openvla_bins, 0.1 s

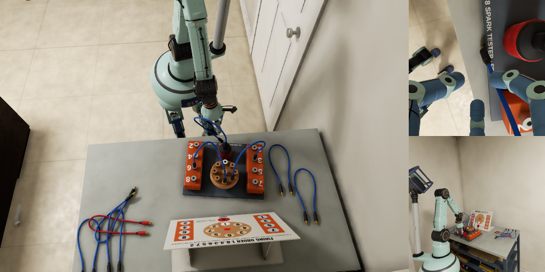R 50 -42 1294, 17 57 81, -62 69 -36, 33, tips 0 -24 147, 21 12 147, -21 13 147. Base. Camera 1213, 0 -49 -87

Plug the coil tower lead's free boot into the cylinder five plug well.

132 132 130 132 137 148 60 128 128 128 128 128 128 128 128 128 128 128 128
